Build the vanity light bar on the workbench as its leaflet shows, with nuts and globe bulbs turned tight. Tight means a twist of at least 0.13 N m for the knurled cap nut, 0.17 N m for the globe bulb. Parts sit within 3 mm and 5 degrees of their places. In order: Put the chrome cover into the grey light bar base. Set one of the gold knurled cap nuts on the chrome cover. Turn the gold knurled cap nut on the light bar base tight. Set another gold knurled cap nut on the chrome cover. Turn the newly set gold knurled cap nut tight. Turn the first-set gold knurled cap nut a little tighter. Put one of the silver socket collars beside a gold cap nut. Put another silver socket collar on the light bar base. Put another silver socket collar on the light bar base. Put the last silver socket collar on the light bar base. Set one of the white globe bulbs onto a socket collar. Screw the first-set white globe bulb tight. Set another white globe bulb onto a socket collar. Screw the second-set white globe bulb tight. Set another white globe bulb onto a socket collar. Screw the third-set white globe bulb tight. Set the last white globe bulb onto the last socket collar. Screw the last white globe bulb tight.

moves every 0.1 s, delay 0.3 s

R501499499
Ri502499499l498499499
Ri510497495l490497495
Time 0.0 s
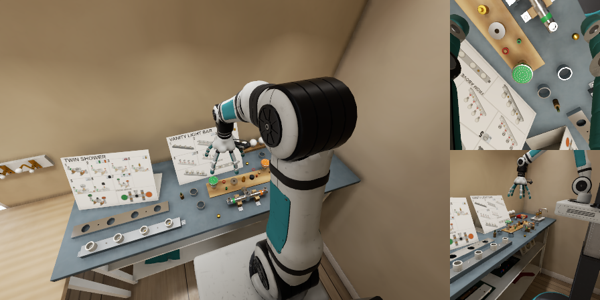C546 R501654381500600500405500469158t500410647i585472647m553573647r447573647l415472647e529537299

R502499499i519494489l481494489
Ri518494489l482494489
Ri516495489l484495489
Ri512496491l488496491
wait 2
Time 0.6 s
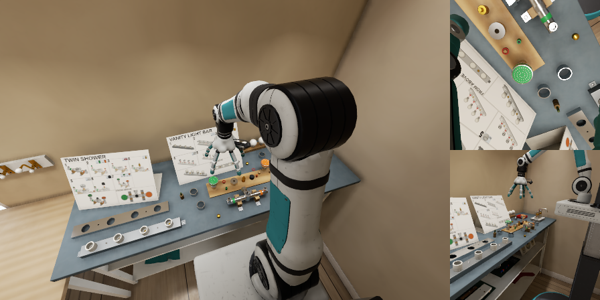C546 R501653381500600500405500469158t500410647i603466637m553573647r447573647l397466637e529537299

R499500498
R489504495t500504500m498497500r502497500
R477510492t500507500m496494500r504494500
R462516487500499500500t500510500m494492500r506492500
R451521483500497500500t500510500m494492500r506492500
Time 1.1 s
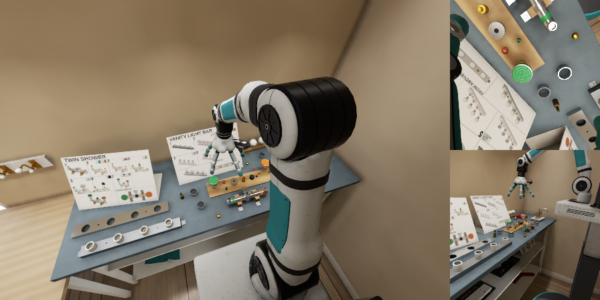C546 R500654381500600500405500469158t500410647i613463629m553573647r447573647l387463629e528537299

R445523482500490501500t500509500m494492500r506492500
R444524482500483501500t500507500m494492500r506492500
R444524481500479501500t500505500m494491500r506491500
R444523481500478501500t500505500m494491500r506491500
R444523482500478501500t500506500m494491500r506491500
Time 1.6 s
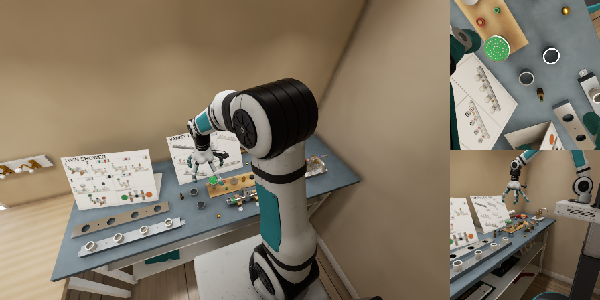C546 R476664373501600500409501460133t500425647i613463629m544560647r456560647l387463629e520540303

R444524482500478501500t500507500m493491500r507491500
R444524482500479501500t500508500m493491500r507491500
R445523482500479501500t500508500m494492500r506492500
R445523481500478501500t500508500m497496500r503496500
R444523481500478502500t500508500m498497500r502497500
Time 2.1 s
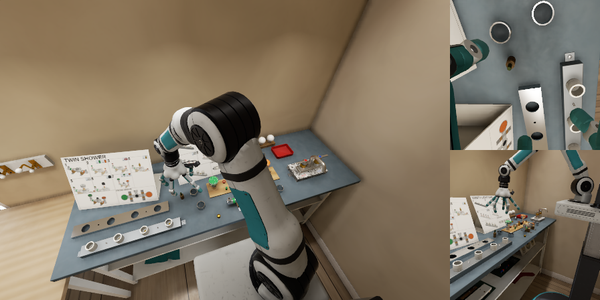C546 R445678363501600500432501427105t500435647i613463629m534547647r466547647l387463629e502549308

R444523482500478502500t500504500
R444523483500478501500t500505500
R444523482500479501500t500502499m499498499r501498499
R444524482500479501500t500507499i498501502m496495499r504495499l502501502
R444523482500478501500t500502500i500501500m500501500r500501500l500501500
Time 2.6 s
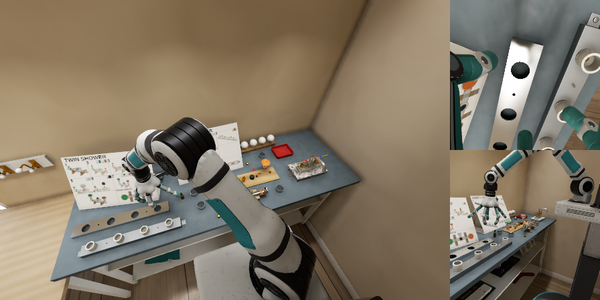C546 R414691353501600500467500406088t500445647i613463629m530541647r470541647l387463629e483563310

R445523482500478502500t500501500i500500499m501502500r499502500l500500499
R450522484500479502500i501499499l499499499
R457521487500479501500i501499499m501501500r499501500l499499499
R471520491500483501500
R484518494500488501500
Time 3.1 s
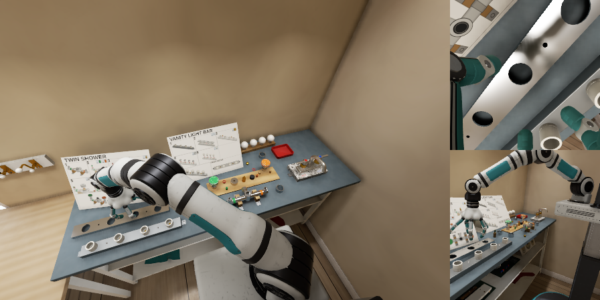C546 R383705344501600500507500400083t500450646i612464630m529540647r471540647l388464630e465587307

R494510498500493502500i501500499l499500499
hold
hold
hold
hold
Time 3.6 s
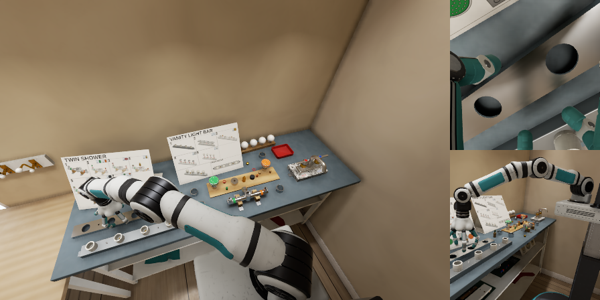C546 R372714340500600500530500405084t500450646i611464631m529540646r471540646l389464631e458607305

hold
R502498499
R502497499
hold
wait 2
R501506498
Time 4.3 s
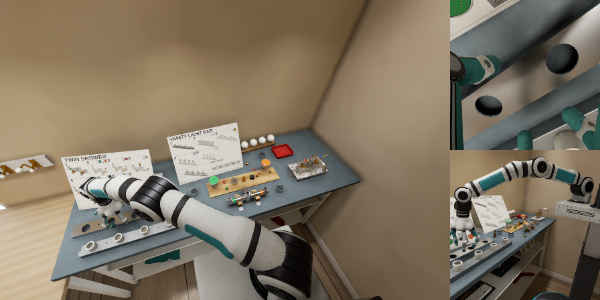C546 R372714340500600500530500405084t500450646i611464631m529540646r471540646l389464631e458606305

R500513497
R499518497
R499518497500499500500
R501517498
R502513499
R502506499
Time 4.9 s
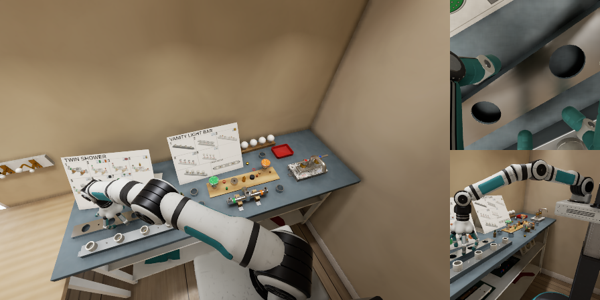C546 R371719339500600500530500405084t500450646i611464631m529540646r471540646l389464631e457611305

R502501499
hold
hold
Rt500503500m498497500r502497500
Rt500507500m496494500r504494500
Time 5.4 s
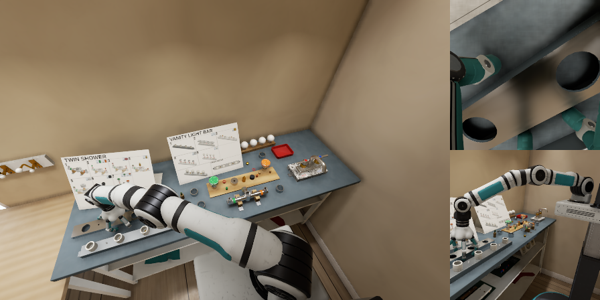C546 R371725339500600500531500405084t500450646i611464630m529540646r471540646l389464630e456617305

Rt500510500m494492500r506492500
Rt500511500m494491500r507491500
Rt500511500m493491500r507491500
Rt500502499i501500499m499499499r501499499l499500499
Rt500511496i499500501m495493497r504493497l501500501
Rt500520491i496501503m491486493r509486493l504501503
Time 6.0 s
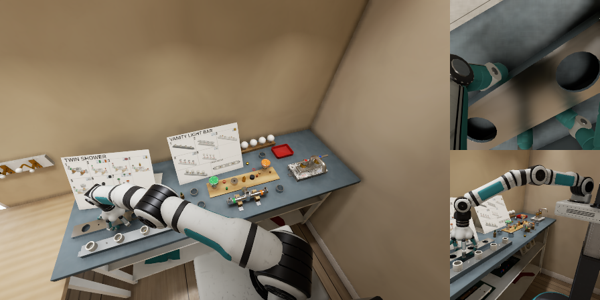C546 R371725339500600500531500405063t500460647i611464630m523532647r477532647l389464630e456616305

Rt500525489i493502506m489482492r511482492l506502505
Rl507502506
Rt500525489m490480492r510481492l506502505
Ri494503505
Ri493504506l506503505
hold
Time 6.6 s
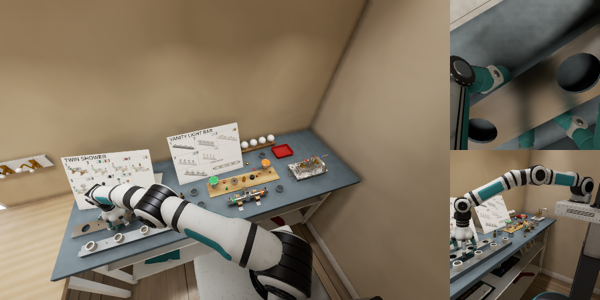C546 R371725339500600500531500405058t500463646i609463632m520531646r480531646l390464632e456616305

hold
Ri494503505m492479492r509480492
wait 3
Ri503499498m492479491r508479492l499500499
Ri505499496l498499498
Ri505499495l497499498
Ri503501498r508480492l499500500
Ri500501500
Ri498500502
hold
hold
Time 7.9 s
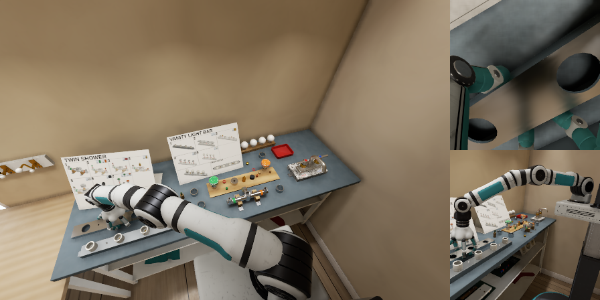C546 R371725339500600499531499405057t500462646i612462629m520530646r480530646l389463630e456616305

hold
R502488499
R503476498
R510465492
R519461485
R526464478
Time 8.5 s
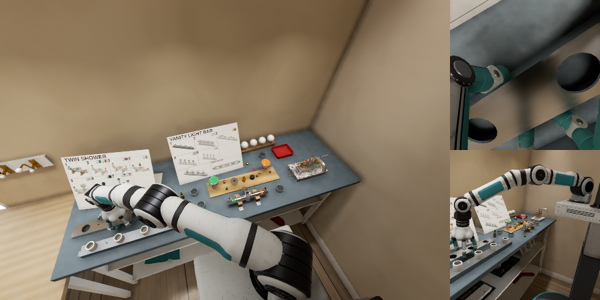C546 R371724339500600499531499405057t500462646i610462631m520530646r480530646l389463630e457615305

R532472473
R534480471
R532486473
R524498480
R515508489
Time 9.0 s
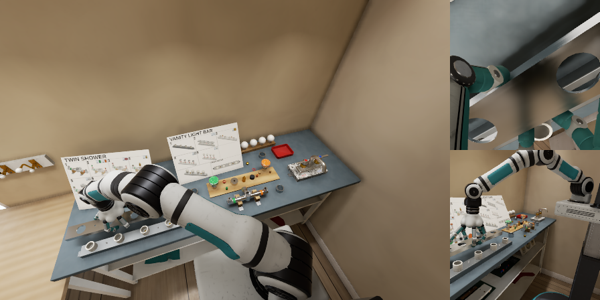C546 R381707330499600500531500405057t500462646i610462631m520530646r480530646l389463630e462587301

R507508495
hold
R501498499
hold
R502499498
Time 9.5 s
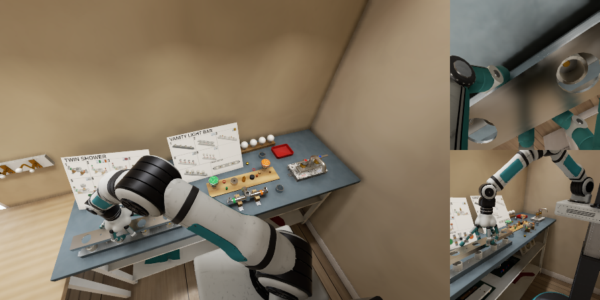C546 R392707322500600500531500405057t500462646i610462631m520530646r480530646l389463630e465577297

R503503492501499500500
R505508487
R504512489
R503513496
R502508499
hold
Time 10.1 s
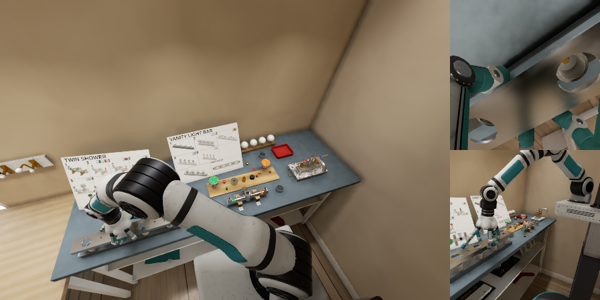C546 R393709318500600500531500405057t500462646i610462631m520530646r480530646l389463630e465577296

hold
hold
R501498500
R501500500
R501502499
R501503499
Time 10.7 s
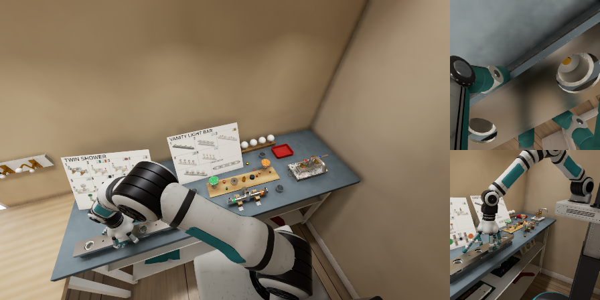C546 R393714318500600500531500405057t500462646i610462631m520530646r480530646l389463630e464580296

R501503499
R502503500
R502503499
R502504499
R502504499l503502503
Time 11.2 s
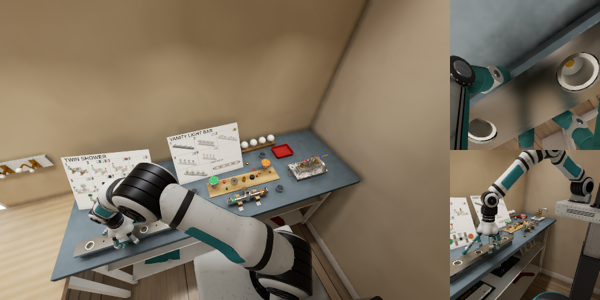C546 R393716318500600500531500405057t500462646i610462631m520530646r480530646l388463630e463581296

R502504500l505503505
R502504499l504504505
R501497499500500500500l503505504
R502496499500499499500l504507505
Rr506480492l505508506
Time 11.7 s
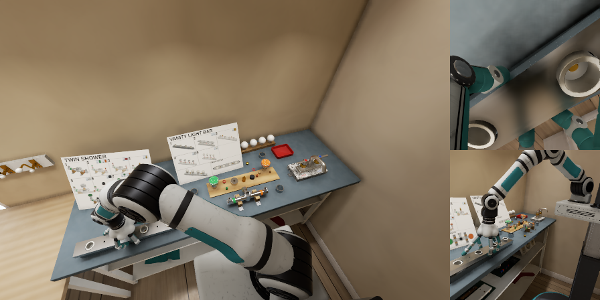C546 R393718318499600500531500405057t500463646i610462631m520530646r481530646l388462629e462583296

hold
Rl497500497
Rl495500495
hold
R502500499l494502495
R502502499l494503495
R502504499l494504495
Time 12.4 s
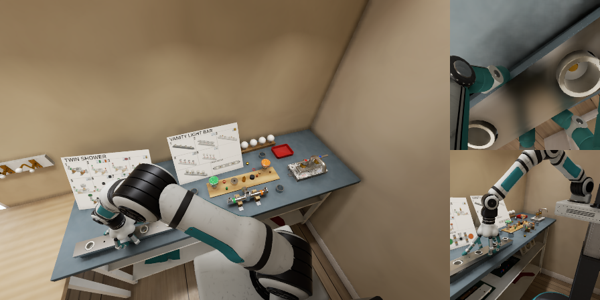C546 R393718318499600500531500405057t500463646i610462631m520530646r481530645l389462630e462582296

R502505499
R502507499
R501498499500499499500
hold
hold
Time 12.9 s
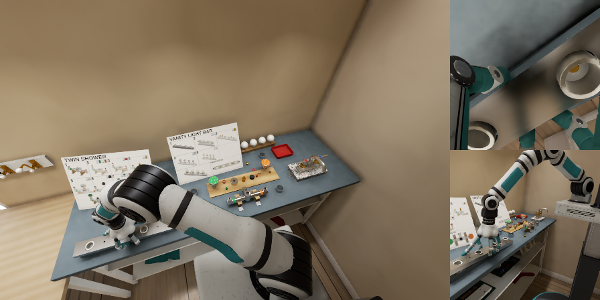C546 R392719318499600500530500405057t500463646i610462631m520530646r481530645l386463628e461583297

hold
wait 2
R502497499501498498500
R502495499501498497500
R501493499501499497500l502500502
R501493499501500497500l501499501
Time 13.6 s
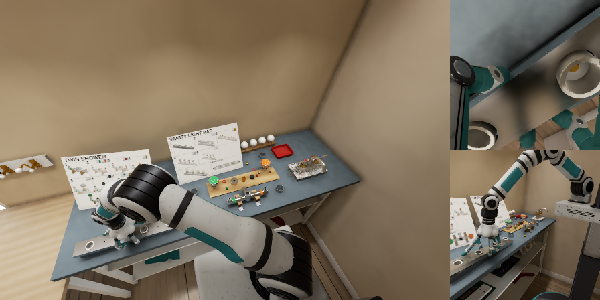C546 R392718318499600499530500405057t500463646i610462631m520530646r481530645l386463628e462583296

hold
R501497500l501500501
R501498500501499499500l501502501
Rl501503501
hold
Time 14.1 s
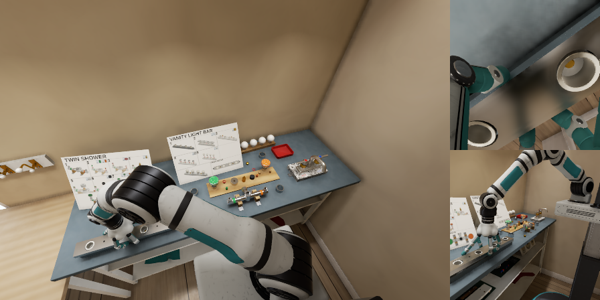C546 R393717318503600501530500405057t500462646i610462631m520530646r481530645l387461628e462583296

hold
R501499499l498501498
R501501499l495501495
R501502499
R501503499l494502495
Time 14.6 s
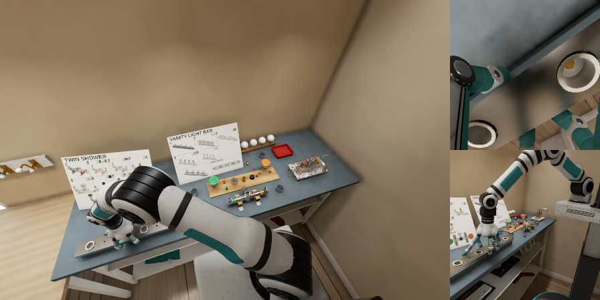C546 R393717318504600501530500405057t500463646i610462631m520530646r481530645l390462631e462583296

R501503499l494503495
R501504499l494503495
R501504499
R502504499
R502503499500500500500l503496501
